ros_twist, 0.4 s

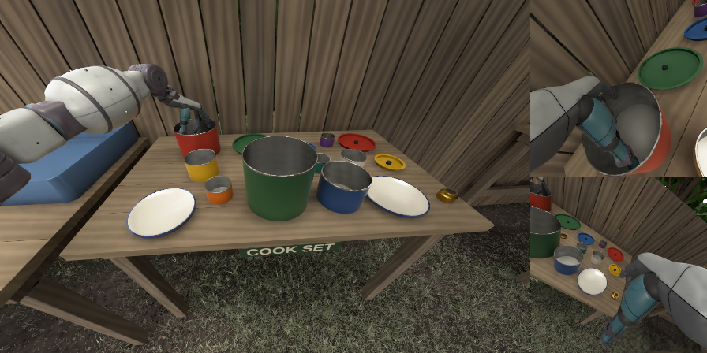R 444 -533 353, 0 0 -100, 100 0 0, 119, tips 21 -14 152, 30 130 154, 6 130 155. L 1018 253 101, 1 2 -100, -87 50 0, 100, tips 24 19 150, 32 -134 151, 6 -69 154. Base. Head -4 39. Camera 264 -6 437, 77 -5 -63, -7 -100 0

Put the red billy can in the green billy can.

right_twist: {linear: {x: 0.000, y: 0.000, z: 0.000}, angular: {x: 0.00, y: 0.00, z: 0.00}}
right_gripper: {position: 0.119}
right_thumb: {thumb_x: 0.000, thumb_y: 0.000, thumb_z: 0.000}
right_index: {index_x: 0.000, index_y: 0.000, index_z: 0.000}
right_middle: {middle_x: 0.000, middle_y: 0.000, middle_z: 0.000}
left_twist: {linear: {x: 0.000, y: -0.002, z: 0.005}, angular: {x: 0.00, y: 0.00, z: 0.00}}
left_gripper: {position: 0.119}
left_thumb: {thumb_x: 0.004, thumb_y: 0.007, thumb_z: -0.006}
left_index: {index_x: 0.000, index_y: 0.000, index_z: 0.000}
left_middle: {middle_x: 0.000, middle_y: 0.000, middle_z: 0.000}
cmd_vel: {linear: {x: 0.000, y: 0.000}, angular: {z: 0.000}}
head: {pan: 0.00, tilt: 0.00}
